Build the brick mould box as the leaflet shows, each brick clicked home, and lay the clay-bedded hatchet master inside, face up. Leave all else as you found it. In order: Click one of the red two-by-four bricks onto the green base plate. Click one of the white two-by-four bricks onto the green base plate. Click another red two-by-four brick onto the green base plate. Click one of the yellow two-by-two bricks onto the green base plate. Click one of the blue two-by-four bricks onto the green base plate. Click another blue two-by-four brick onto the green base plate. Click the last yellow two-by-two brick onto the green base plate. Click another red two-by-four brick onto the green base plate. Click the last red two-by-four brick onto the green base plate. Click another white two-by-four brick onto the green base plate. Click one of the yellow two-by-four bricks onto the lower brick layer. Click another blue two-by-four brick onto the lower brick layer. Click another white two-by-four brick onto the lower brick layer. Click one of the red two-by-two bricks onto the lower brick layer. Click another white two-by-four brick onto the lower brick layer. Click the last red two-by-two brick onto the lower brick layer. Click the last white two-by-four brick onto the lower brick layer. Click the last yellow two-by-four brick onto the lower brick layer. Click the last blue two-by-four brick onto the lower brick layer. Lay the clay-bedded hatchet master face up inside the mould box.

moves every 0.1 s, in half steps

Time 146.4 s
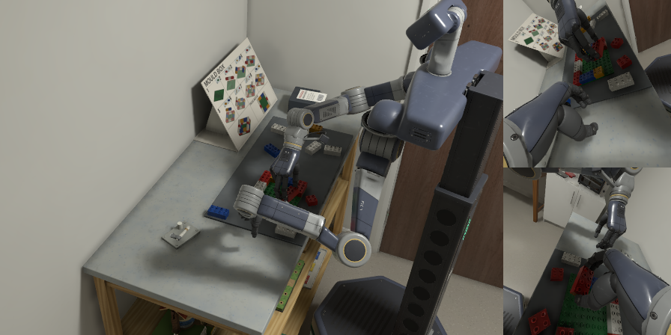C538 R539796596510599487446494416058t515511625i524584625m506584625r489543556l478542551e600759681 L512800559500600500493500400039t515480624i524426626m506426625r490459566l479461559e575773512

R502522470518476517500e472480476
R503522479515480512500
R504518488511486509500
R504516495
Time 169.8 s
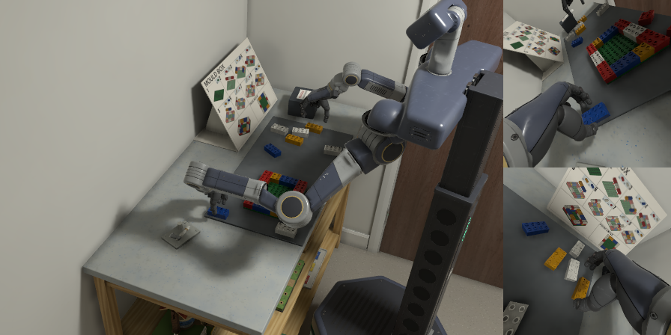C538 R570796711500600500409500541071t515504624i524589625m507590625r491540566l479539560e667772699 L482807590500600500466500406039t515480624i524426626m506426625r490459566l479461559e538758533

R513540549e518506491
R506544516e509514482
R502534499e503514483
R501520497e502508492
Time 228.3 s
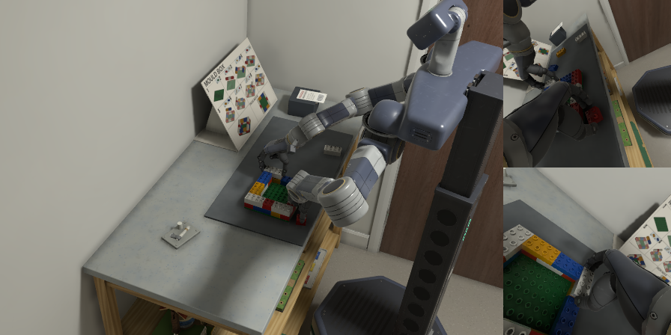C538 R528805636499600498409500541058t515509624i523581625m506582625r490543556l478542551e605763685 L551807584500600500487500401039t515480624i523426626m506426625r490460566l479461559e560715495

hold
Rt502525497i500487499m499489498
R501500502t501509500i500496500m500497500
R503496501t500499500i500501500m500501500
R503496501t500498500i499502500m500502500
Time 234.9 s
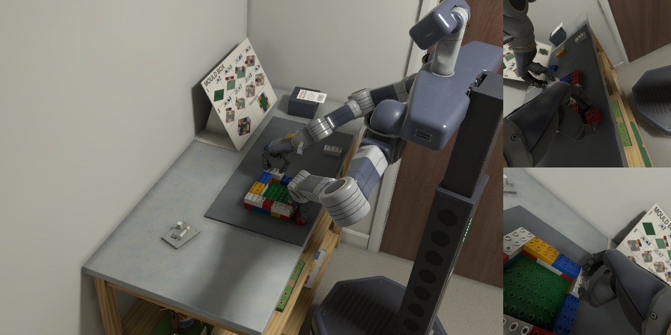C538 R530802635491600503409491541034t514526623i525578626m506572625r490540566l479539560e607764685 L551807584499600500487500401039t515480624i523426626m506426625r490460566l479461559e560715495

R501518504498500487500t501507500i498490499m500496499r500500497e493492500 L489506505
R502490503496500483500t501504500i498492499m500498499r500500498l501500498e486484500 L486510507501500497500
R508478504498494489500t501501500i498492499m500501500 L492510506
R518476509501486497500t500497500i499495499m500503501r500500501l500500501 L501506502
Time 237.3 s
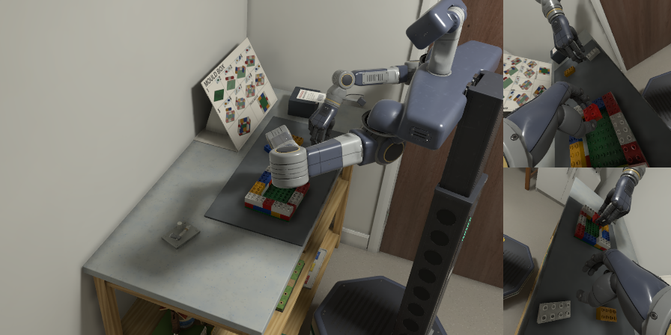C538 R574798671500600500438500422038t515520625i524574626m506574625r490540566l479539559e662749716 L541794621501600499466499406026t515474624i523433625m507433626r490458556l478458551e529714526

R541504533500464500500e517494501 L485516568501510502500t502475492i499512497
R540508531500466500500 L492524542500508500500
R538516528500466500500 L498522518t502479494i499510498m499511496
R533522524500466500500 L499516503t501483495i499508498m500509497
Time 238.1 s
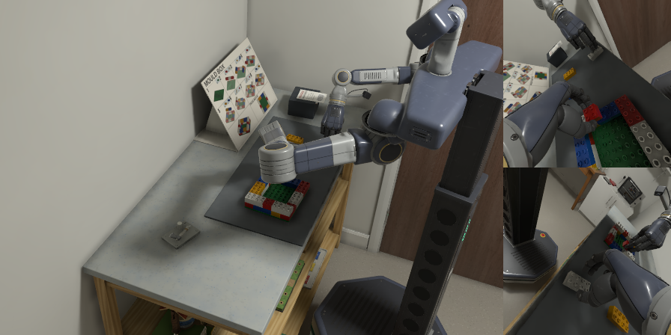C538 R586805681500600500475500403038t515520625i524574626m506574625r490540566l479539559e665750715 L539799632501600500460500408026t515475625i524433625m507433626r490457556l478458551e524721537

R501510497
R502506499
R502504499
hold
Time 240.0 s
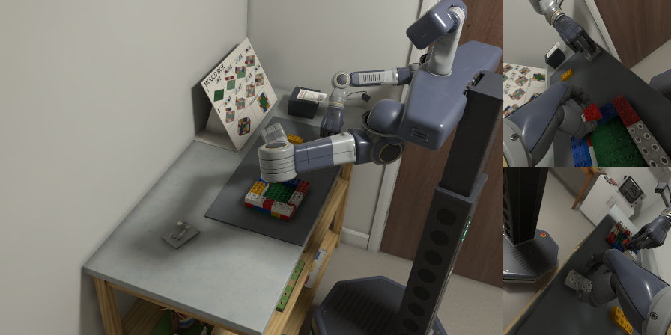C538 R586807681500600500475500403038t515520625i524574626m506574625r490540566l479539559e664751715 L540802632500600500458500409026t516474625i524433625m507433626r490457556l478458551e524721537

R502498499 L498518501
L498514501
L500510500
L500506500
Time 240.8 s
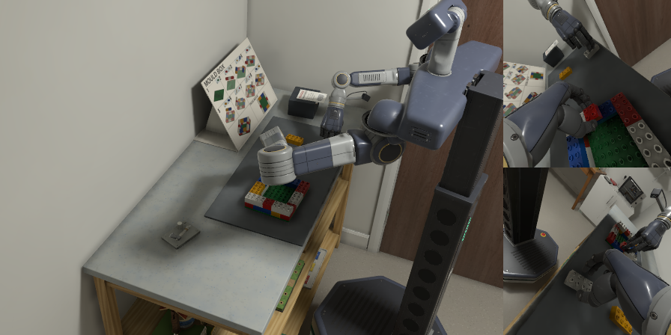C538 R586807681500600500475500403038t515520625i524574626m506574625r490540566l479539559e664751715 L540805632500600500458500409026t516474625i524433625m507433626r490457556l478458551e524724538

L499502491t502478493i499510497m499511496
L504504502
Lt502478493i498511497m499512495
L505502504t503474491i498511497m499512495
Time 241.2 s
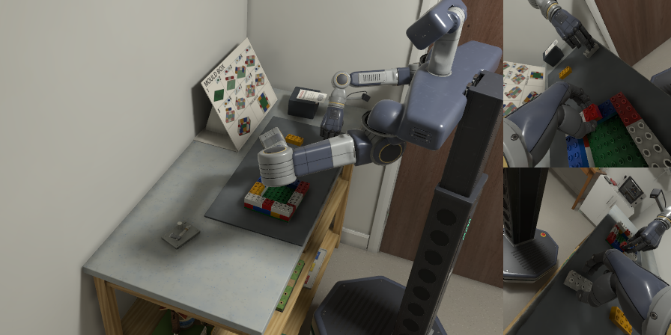C538 R586807681500600500475500403038t515520625i524574626m506574625r490540566l479539559e664751715 L539805632500600500458500409026t515475625i523434625m506434625r490457556l478458551e524724537

Lt503471490i498512497m499513495
Lt504468488i499513496m500514494
hold
L503506501
L504512499t503469489i498513496
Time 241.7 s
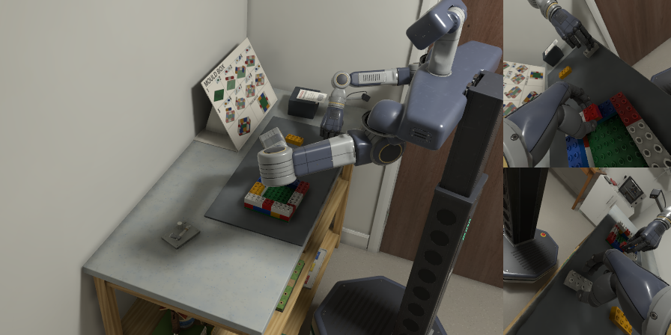C538 R586807681500600500475500403038t515520625i524574626m506574625r490540566l479539559e664751715 L539805632500600500459500409025t515474624i524434625m507434625r490457556l478458551e524724538

L504516499
L504516499
L503514501
hold
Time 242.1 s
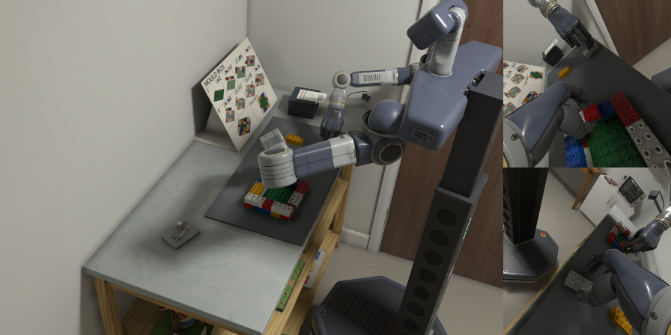C538 R586807681500600500475500403038t515520625i524574626m506574625r490540566l479539559e664751715 L540806632500600501459500409025t515475624i524434625m507434624r490457556l478458551e524725538

hold
R502506499500498500500 L502506499t501483496i499507499m499507498
R501512497 L502500499t500499500i500500501m500500501e499496506
R501518497 Lt500502500i500499500m500499500
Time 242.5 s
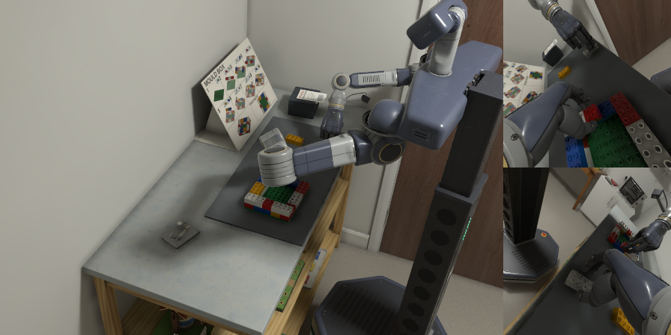C538 R586809680500600500476500403038t515520625i524574626m506574625r490540566l479539559e664751715 L540806632500600500458500409028t515477625i524433626m507433625r490457556l478458551e524724538

R502522499 L502502499t500502499i500498499m500498499
L503500498t500503499i500496499m500496499e508534490
R503502498 Lt500505500i500494500m500494500r500501502l500501501e516562480
Lt500503500r501503503l500500503e523578480
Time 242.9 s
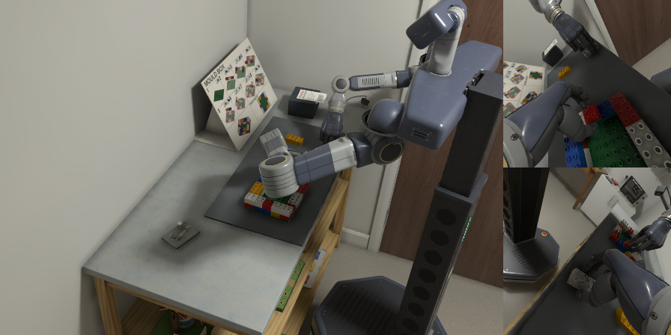C538 R586812680500600500476500403038t515520625i524574626m506574625r490540566l479539559e664753714 L540806632500600500458500409038t515481624i524428625m507428625r490458557l478459552e526731535

Lr500501505l500501503e526578485
Lt500499500r500501503l501502505e531578492
Lr500500502l501502504e536582496
Lr500500502l500500503e538582503
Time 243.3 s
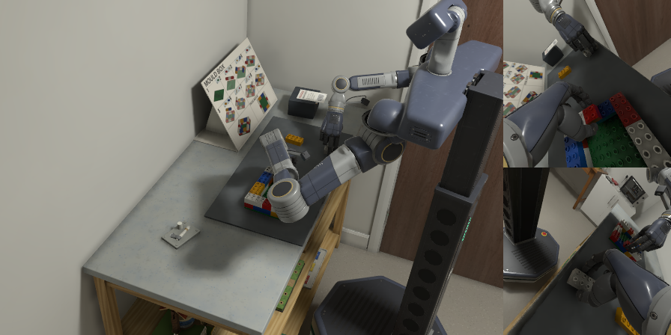C538 R586812680500600500476500403038t515520625i524574626m506574625r490540566l479539559e664753714 L540806632500600500459500409039t515481624i524427625m507427625r490459561l478461557e533749532

Lr500500502l500500502e540578510
Lr500500502e543574517
Lr500500502l501500501e546570522
Lr500500502l501500501e548566528
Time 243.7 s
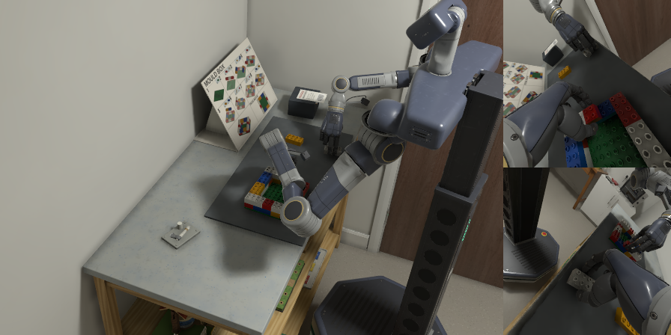C538 R586812680500600500476500403038t515520625i524574626m506574625r490540566l479539559e664753714 L540806632500600501459501409039t515481624i524427625m507427625r490459564l479461559e543766535

Lr500500502e547562534
Le547556538
L503498501e547550541
Le546544544
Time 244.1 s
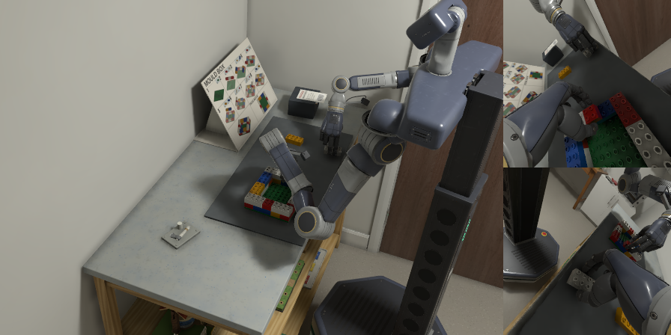C538 R586812680500600500476500403038t515520625i524574626m506574625r490540566l479539559e664753714 L540806632500600501459501409039t515481624i524427625m507427625r490459565l479461559e554779542

R502502499t500506500i500494500m500495500 L502490499e530528535
R502504499 L502472499e501506519
R502504499t500506500i500494500m500495500 L496454486498494501500
R499502498t500501500i500499500m500495500 L488442460498482501500
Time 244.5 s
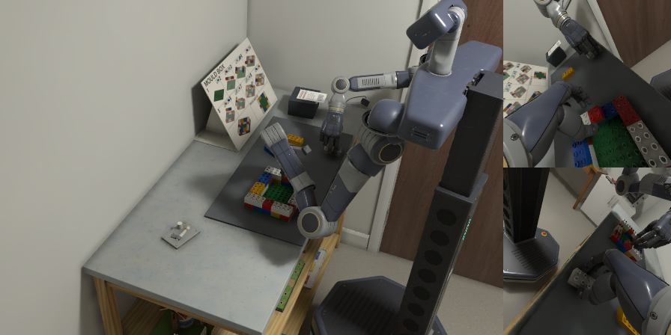C538 R586812681500600500476500403029t515525625i524569626m506569625r490540566l479539559e664753714 L539799629500600500462500408039t515481624i524427625m507427625r490459565l479461559e557782546

Rt500505498i500497499m500498499 L480450434500472500500r500501501
R502500499t501517495i499491497m500494497r500500498l500500498 L473474412500468500500
R502492499t502528491i498486496m500489496r500500497 L470490400500468500500
R501472497t503530490i498485496m500487496r500500497l501500497 L469498398500470500500
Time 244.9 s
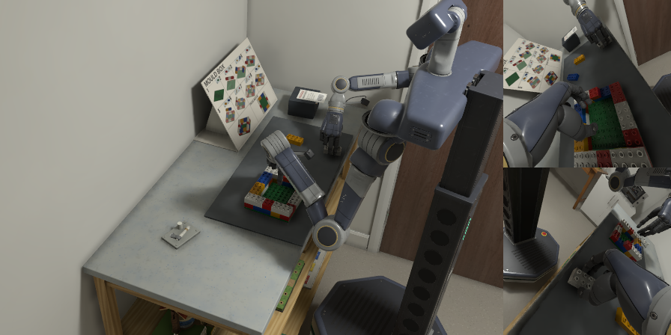C538 R586811680500600500476500403026t515527624i524568625m507568625r490540564l479539557e664753714 L532793610499600500485500401039t515481624i524427625m507427625r490460566l479461559e567785539

R497448492500502500500m499487495r500500497e496476512 L469500398500470500500
R491426482500506500500t503528490r500500497l501501498e489466517 L469500398499468498500
R480422466500508500500r500500497l500500498e477470515 L469500398499468498500
R465440439500508500500i498485495r500500497l500500498e453480512 L466500398497470499500
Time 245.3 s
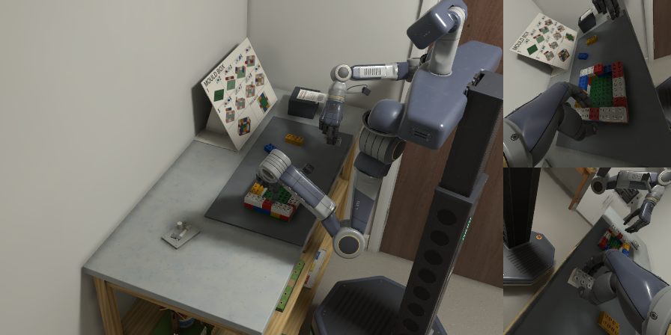C538 R581795673500600500471500404026t515527624i524568625m506568625r490540560l479539554e659746718 L524793585500600500513500401039t515481624i524427625m507427625r490460566l479461559e580788536

R452464421500506500500e432490507 L466500398498470501500
R447484413500506500500r500501497l500501498e423498500 L469500398500468500500
R447496410500508500500e419502494 L469500398500468500500
R447500410500508500500e415502487 L469500398497468499500
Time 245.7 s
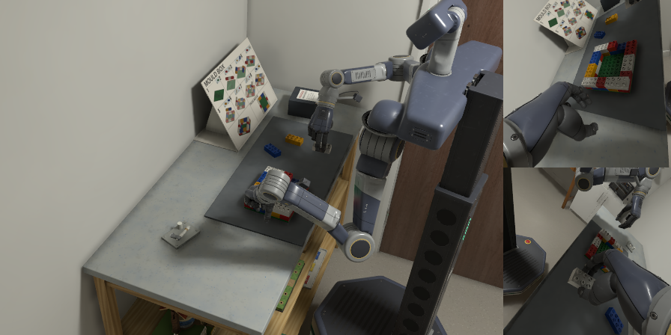C538 R570793656501600500467501406026t515527624i524567625m506568625r491541557l479540552e645746718 L517793565500600501534501406039t515481624i524427625m507427625r490460566l479461559e583788534

R447500410498508501500r499501499l500501499e413500481 L470498400497468499500
R446500411498508501500e413500474 L467498400498470501500
R447500413499508503500e414498468 L467500400500470500500
R448502414499506503500r500502499l500501499e417500462 L470500400500468500500
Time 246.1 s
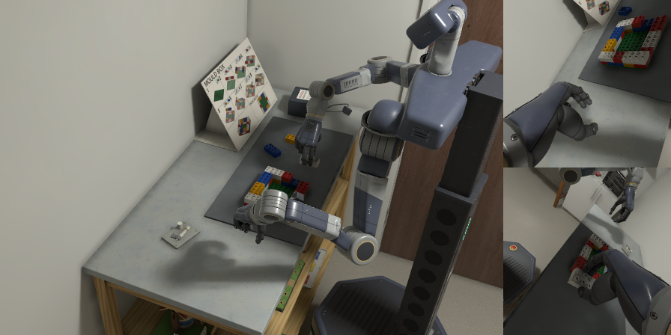C538 R557793636500600500461500408026t515527624i524567625m506568625r490542556l478541551e625745712 L509793542501600500555500417039t515481624i524427625m507427625r490460566l479461559e583785528

R456510426498506501500e429502461 L470498400498468501500
R470520448500506500500 L470498400498468501500e481490486
R486524471 L471500402498468501500e477488491
R496520491 L471502406498470501500e482484483
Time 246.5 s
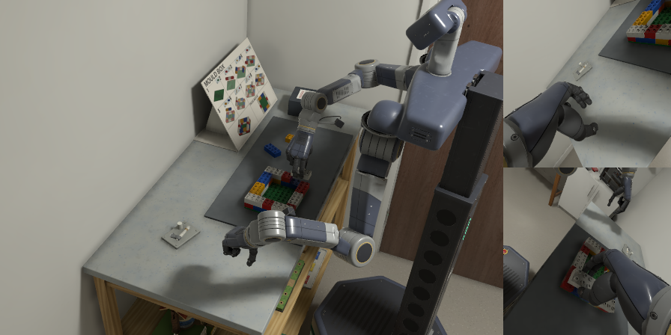C538 R551798625501600500458501409026t515527624i524567625m506568625r490543556l478542551e613746705 L502794520500600500574500433039t515481624i524427625m507427625r490460566l479461559e580782524

R500512500 L475506418498472501500e481488489
R503506501499500503500 L483518442498478501500e485498503
L492524467498488501500
L498520487498494501500
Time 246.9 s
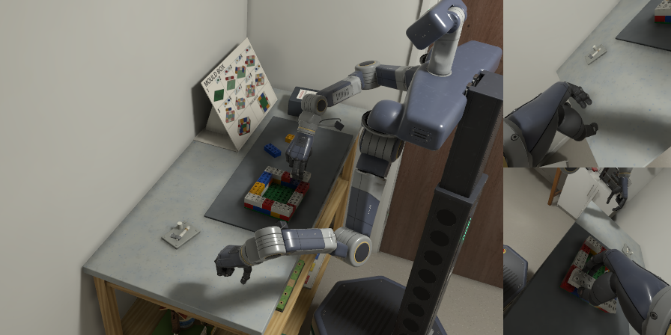C538 R551799625500600500458500409026t515527624i524567625m506568625r490543556l478542551e614747705 L498798509500600500583500444039t515481624i524427625m507427625r490460566l479461559e577781523

R504500502 L502512499
L501506502
L501504502
hold
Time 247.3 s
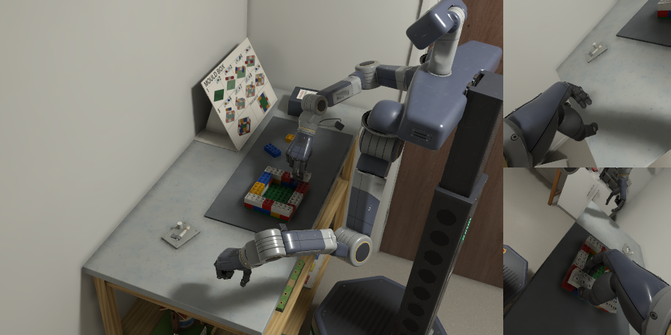C538 R551799626500600500458500409026t515527624i524567625m506568625r490543556l478542551e614747705 L498800508500600500583500444039t515481624i524427625m507427625r490460566l479461559e578782523

L504500502e493502507
hold
hold
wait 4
L504498502
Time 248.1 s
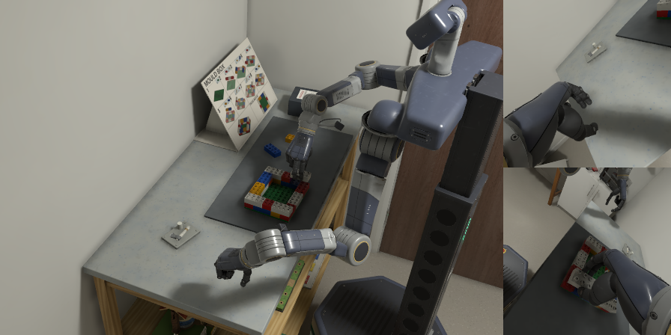C538 R551799626500600500458500409026t515527624i524567625m506568625r490543556l478542551e614747705 L498800509500600499583500444039t515481624i524427625m507427625r490460566l479461559e577782525

Rt504529489
R504498502
hold
R503500501
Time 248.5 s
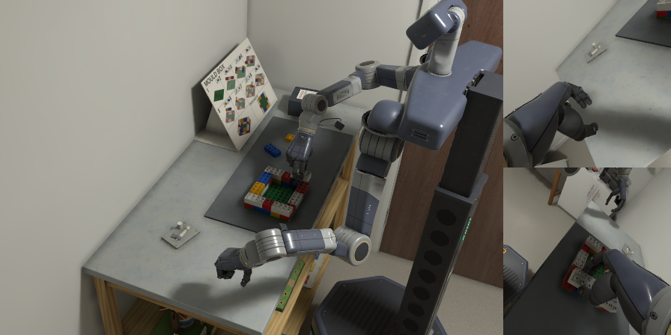C538 R551799626500600500458500409026t515527624i524568625m506568625r490543556l478542551e614747705 L498800509500600499583500444039t515481624i524427625m507427625r490460566l479461559e578782525

R503504501500502500500
R506508501500504500500
R504514502
R501518502
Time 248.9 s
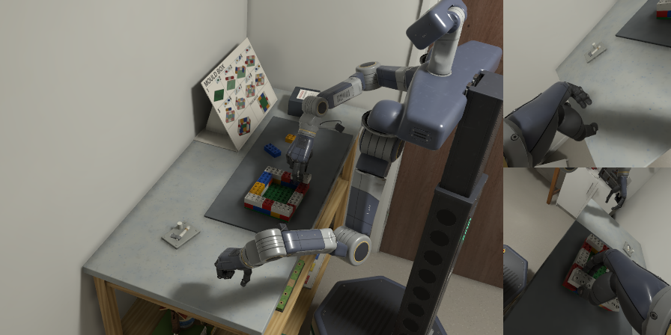C538 R551802626500600500457500410026t515527624i524568625m506568625r490543556l478542551e615748705 L498800509500600499583500444039t515481624i524427625m507427625r490460566l479461559e578782525

R500518500
R500516500
R499510503
R499506503
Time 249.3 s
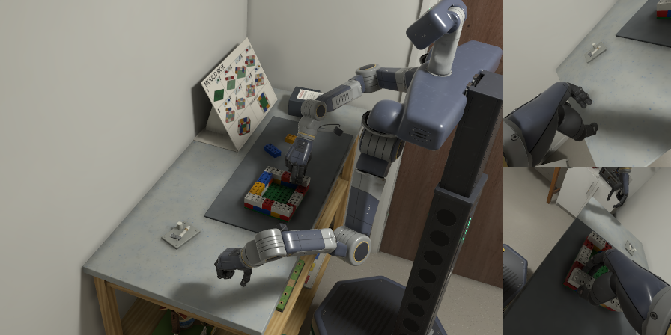C538 R551805626500600500457500410026t516527624i524568625m506568625r490543556l478542551e615750704 L498800509500600499583500444039t515481624i524427625m507427625r490460566l479461559e578782525

R503504505
R506502508
R500502500
R497502488
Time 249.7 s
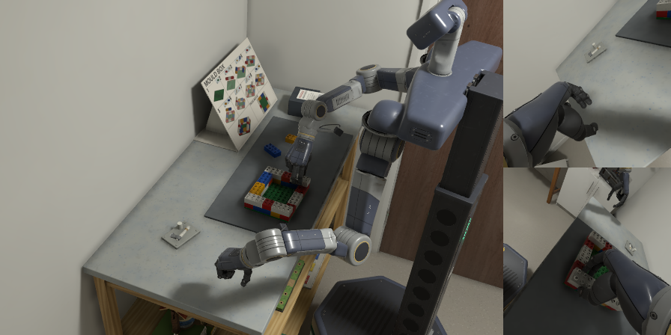C538 R551805626500600500457500410026t516527624i524568625m506568624r490543556l478542551e616750704 L498800509500600499583500444039t515481624i524427625m507427625r490460566l479461559e578782525

R498502494
R504502502
R506502506
hold
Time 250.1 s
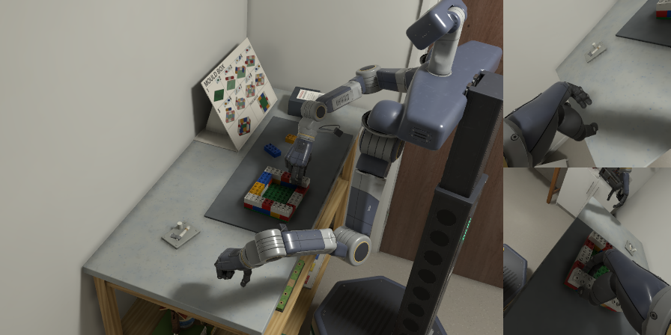C538 R551805626500600500457500410026t515528624i524568625m506568624r490543556l478542551e615751704 L498800509500600500583500444039t515481624i524427625m507427625r490460566l479461559e578782525

hold
R504500502t502522493i498487497m500489497
R504498502t501509498i499495499m500496499
Rt500499500i500501500m500501500
R503494501t500498500i500502500m500502500
R503480501t500497500i500503500m500502500
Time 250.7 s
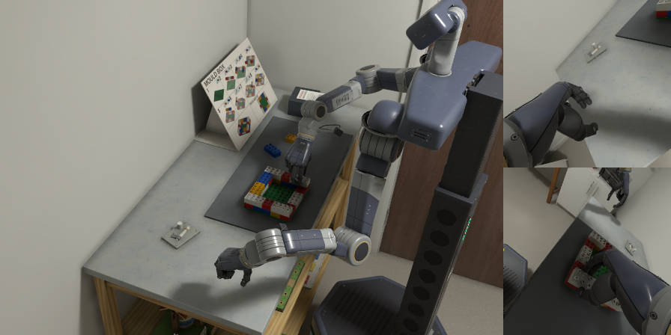C538 R551805626500600500457500410030t515526624i524570625m506571625r490543556l478542551e615750704 L498800509500600499583500444039t515481624i524427625m507427625r490460566l479461559e578782525

R504466499500498500500t500496500i500503500m500503500
R504474499t500494500i500504500m500504500r500499502l500499501
Rt500496500i500501500m500502500r500498506l501498505
Rr500498504l500498504
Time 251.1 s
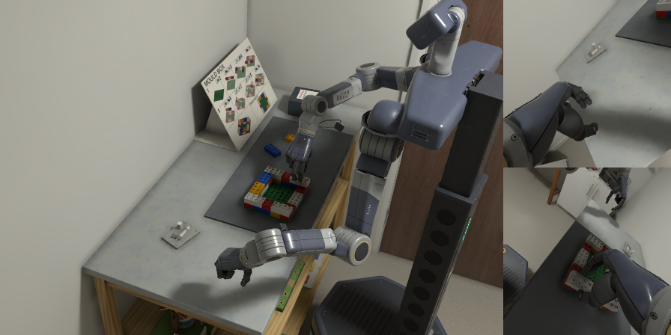C538 R551800626500600500458500409039t515520624i524574625m506574625r490542558l478541553e615749705 L498800509500600500583500444039t515481624i524427625m507427625r490460566l479461559e578782525

Rt500505500i500495500m500496500r500498508l501498507
Ri500495500m500495500
Ri500495500m500495500
Rt500504500i500495500m500495500
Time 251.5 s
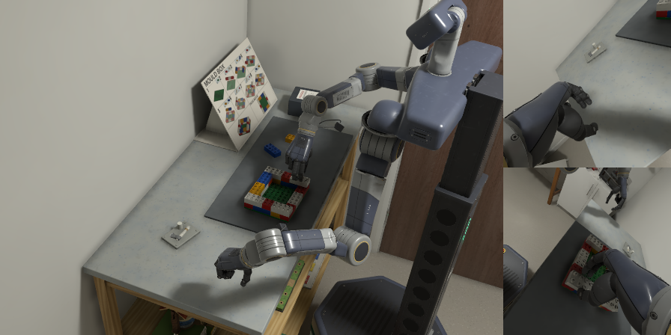C538 R551800626500600500458500409029t515525624i524569625m506569625r490540566l479539559e615749705 L498800509500600499583500444039t515481624i524427625m507427625r490460566l479461559e578782525

Ri500495500m500495500
Rt500503500i500494500m500495500
Rt500504500i500494500m500495500
Rt500504500i500494500m500495500
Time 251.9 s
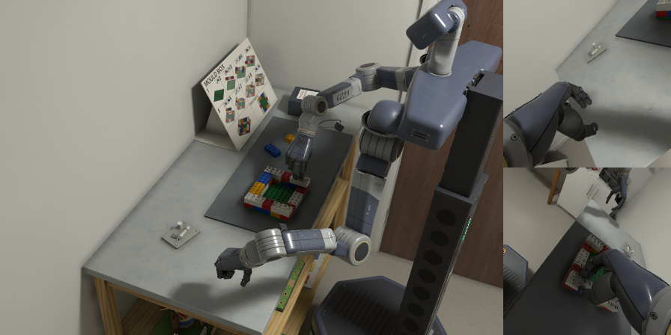C538 R551800626500600500458500409019t515528624i524562626m506563625r490540566l479539559e615749705 L498800509500600499583500444039t515481624i524427625m507427625r490460566l479461559e578782525

Rt500504500i500494500m500495500
Rt500504500i500494500m500495500
Rt500504500i500494500m500495500
Rt500504500i500494500m500495500
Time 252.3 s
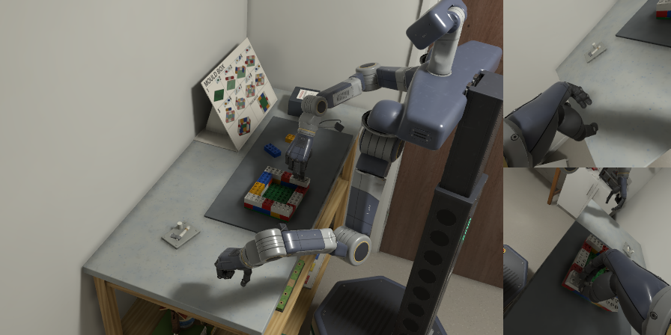C538 R551800626500600500458500409007t515534624i524554626m506557625r490540566l479539559e615749705 L498800509500600499583500444039t515481624i524427625m507427625r490460566l479461559e578782525

Rt500504500m500495500
Rt499504500m500495500
Rt499504500
R502504499t500505500
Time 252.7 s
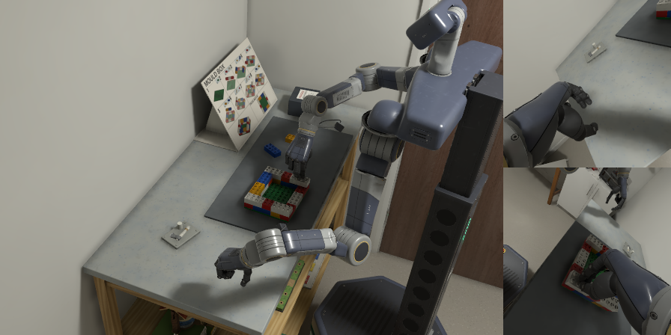C538 R551800626500600500458500409000t515538624i524550626m506551625r490540566l479539559e615749705 L498800509500600499583500444039t515481624i524427625m507427625r490460566l479461559e578782525

R502510499t500505500e499502498
R503518501t501506497i499497498m500497498r500500499e502504499
R504528502500500500500t502517493i497490496m499491495r500500497l500501498e503510498
R502536503t504528486i495485493m499487492l501500497
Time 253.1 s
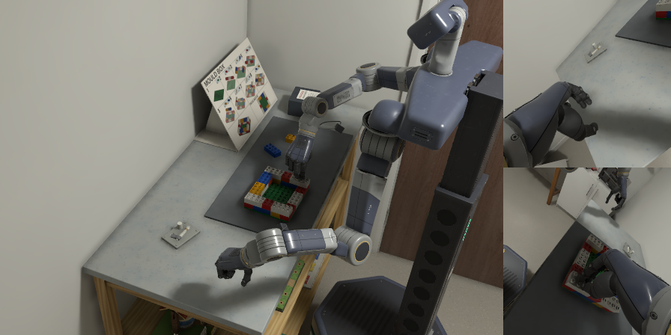C538 R551802626499600499457499410000t514538625i523548625m506548624r490540565l479539559e615749705 L498800509500600500583500444039t515481624i524427625m507427625r490460566l479461559e578782525

R502536503t504530485i495486493m499488493r500500497l501500497
R501532502t504529486i496489494r500500497l501501497
Ri495491496r500500497l501500498
Rr500500497l500500498
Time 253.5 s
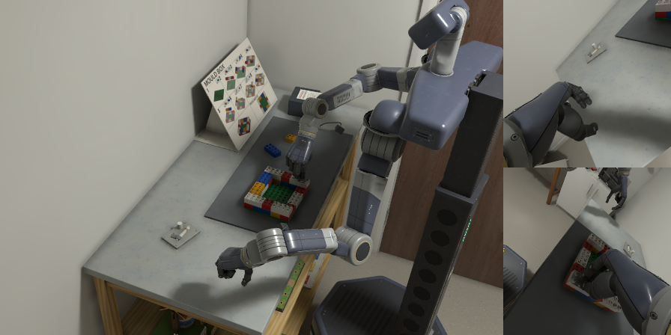C538 R551803626499600500457499410000t514540624i523544623m505548624r490540561l479540555e615749705 L499800509500600499583500444039t515481624i524427625m507427625r490460566l479461559e577782525

Ri496490495r500500497l500500498
R501528502
R501510502i495492496r500501498l500501498
R502492503t504528488m500489494
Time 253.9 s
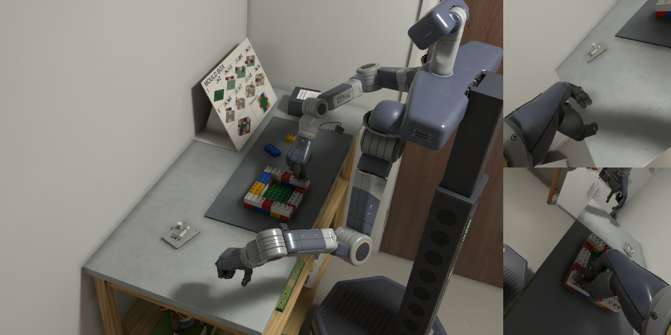C538 R551802626500600500458500409000t514540624i524544623m505548624r490540558l479540553e615749705 L498800509500600499583500444039t515481624i524427625m507427625r490460566l479461559e577782525

R503480515t503516493i498498499m500497497r500500501l500500501
R503472529t501496499i501514503m501514502r500498503l500499504
R504478557t501480501i500528502m501526503r500500505l500499507e528484524
R504486582500502500500t501477502i501524502m501521502r500500504
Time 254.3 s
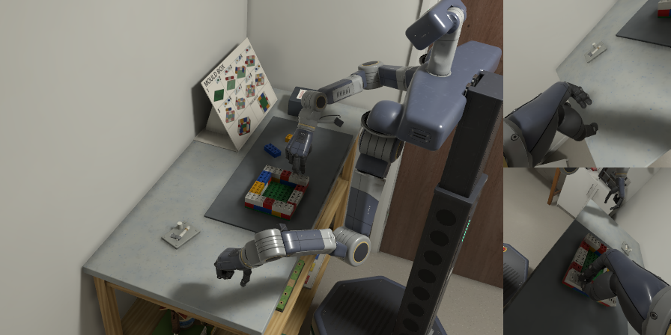C538 R551798633500600500458500409008t515536623i525555627m506562626r491539561l478539556e618747708 L498800509500600500583500444039t515481624i524427625m507427625r490460566l479461559e577782525

R501494595t500484501i500516499m501512499r500500503 L503498501
R499500599500502500500t500494500i499508499r500500502
R499502599r500500502
R500500598500502500500e534494516
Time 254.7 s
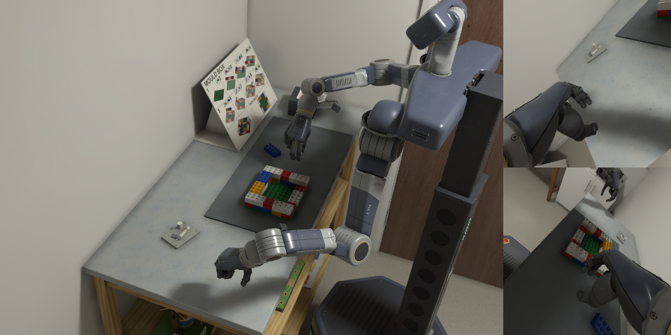C538 R551798655500600500456500410038t515520624i524573626m507574625r491540564l478539559e629748713 L498800509500600499583500444039t515481624i524427625m507427625r490460566l479461559e577782525

R501498600i500501500r499501502e529490514
R500498601e521494510
R499500599500502500500e517496508
R500502598e512492507
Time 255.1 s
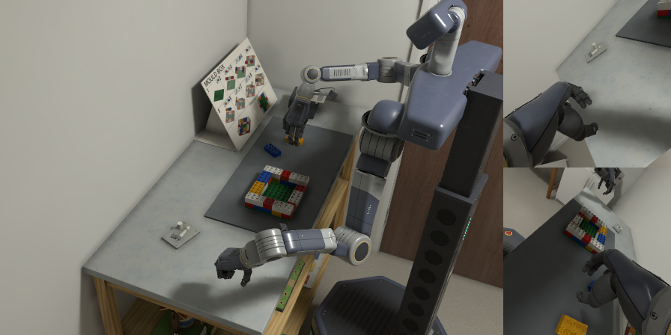C538 R551798677500600499455499411039t515520624i524573626m507574625r490540566l478539559e635746715 L498800509500600500583500444039t515481624i524427625m507427625r490460566l479461559e577782525

R499508597
R500518587
R501530559502502499500
R502536532
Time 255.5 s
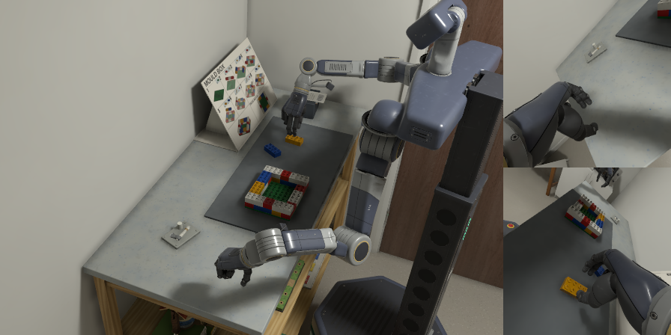C538 R550802695500600499454499411039t515520624i524573626m507574625r490540566l478539559e635747715 L498800509500600499583500444039t515481624i524427625m507427625r490460566l479461559e578782525

R502528511
R501518502
R503510501
R503506501
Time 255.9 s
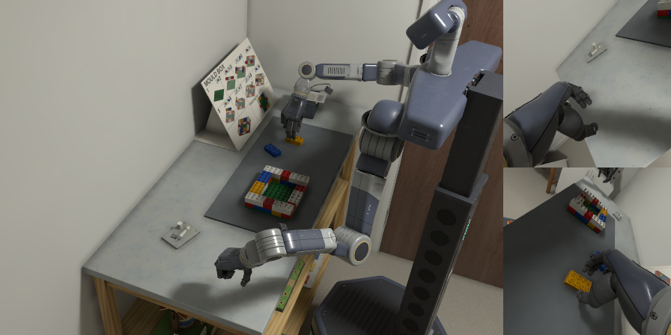C538 R550806697500600500454500411039t515520624i524573626m507574625r490540566l478539559e635749714 L498800509500600499583500444039t515481624i524427625m507427625r490460566l479461559e578782525

R503504501
hold
hold
hold
R502506496
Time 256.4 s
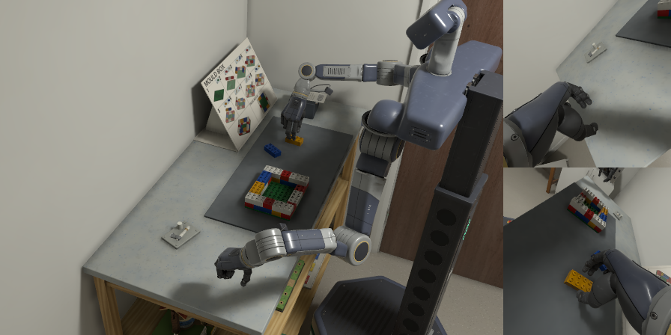C538 R550807697500600500454500411039t515520624i524573626m507574625r490540566l478539559e635749714 L498800509500600499583500444039t515481624i524427625m507427625r490460566l479461559e578782525

R504512495501498502500
R504518495e499504498
R502522499t500505500i500495500m500496500e498504497
R501516502m500495500e497506495
